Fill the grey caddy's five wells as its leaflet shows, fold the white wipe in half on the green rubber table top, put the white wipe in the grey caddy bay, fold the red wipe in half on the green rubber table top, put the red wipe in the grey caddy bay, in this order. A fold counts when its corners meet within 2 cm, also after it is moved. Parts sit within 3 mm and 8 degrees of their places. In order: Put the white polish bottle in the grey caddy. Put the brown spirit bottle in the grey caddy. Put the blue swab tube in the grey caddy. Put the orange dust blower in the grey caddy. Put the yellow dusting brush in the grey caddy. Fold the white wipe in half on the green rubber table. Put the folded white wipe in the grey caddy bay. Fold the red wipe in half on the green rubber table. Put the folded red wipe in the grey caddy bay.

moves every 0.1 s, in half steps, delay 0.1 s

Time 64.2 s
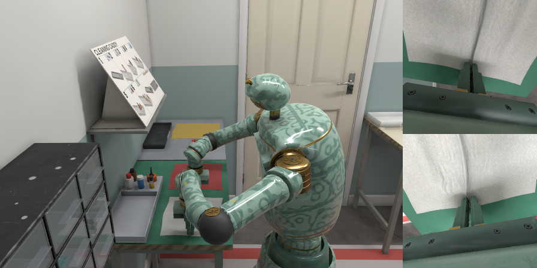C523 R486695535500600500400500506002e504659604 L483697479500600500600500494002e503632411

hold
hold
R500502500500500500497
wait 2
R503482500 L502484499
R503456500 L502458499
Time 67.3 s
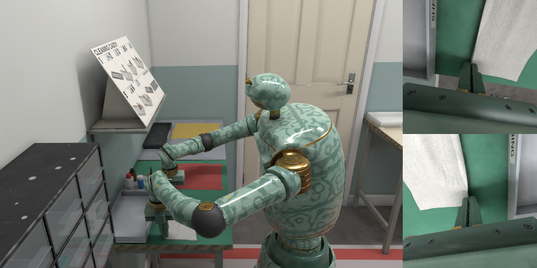C523 R462693531506600500400506504014e498654591 L460695475505600500600495496007e499632417

R493476500500500497500 L494476502499500496500
R497466500500500493500 L498464501500500493500
R497464500500500493500 L499464498500500493500
R500468500499500496500 L500470500
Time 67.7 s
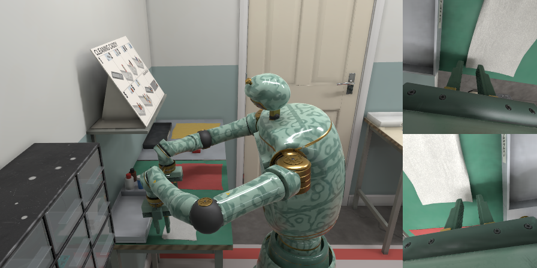C523 R461687531509600500400509504026e496648591 L459689475509600500599491496026e498628419

R500482500 L498480501
R500492500499500498500 L501492502499500498500
hold
hold
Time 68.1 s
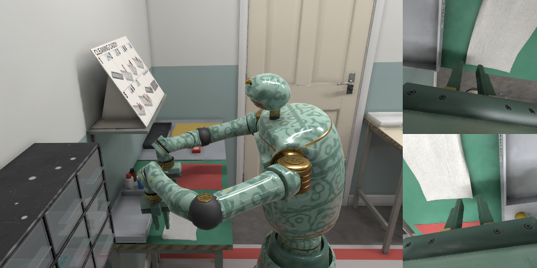C523 R461685531511599499401511504026e495646591 L458687475511599499599489496026e497627420

R504516495501500494500 L501516502501500494500
R506532491500500490500 L501532504500500490500
R503538490500500490500 L500538503500500490500
R501532494 L500530503
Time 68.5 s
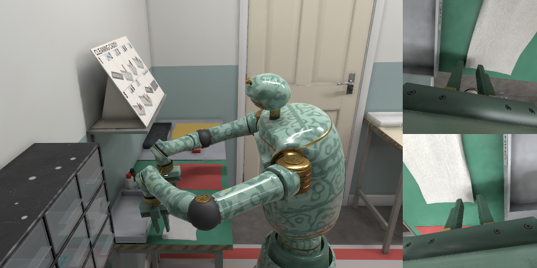C523 R461691530516599500401516504026e496649588 L458692476516599499599484496026e496630422

R502524496499500498500e507524490 L501524502500500497500
R503520498499500498500 L501520502
R503512500 L500512500
hold
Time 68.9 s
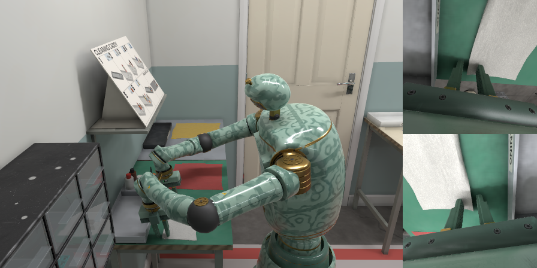C523 R462695529518598499402518504026e497653586 L458696476517598500598483496026e496632423

hold
R500502500
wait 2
R503502500500500500493 L504504499500500500493
R507502500 L507504500
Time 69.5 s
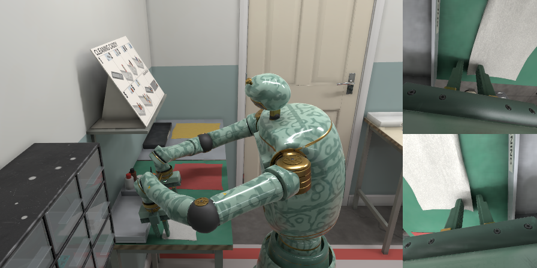C523 R462695529517599499402517504019e497653587 L458696476517599500598483496019e496632423

R510502500502500499493 L510504500500500500493
R513502501 L514504499
R513502501500500500496 L513504498499500498495
R512504499 L513504498
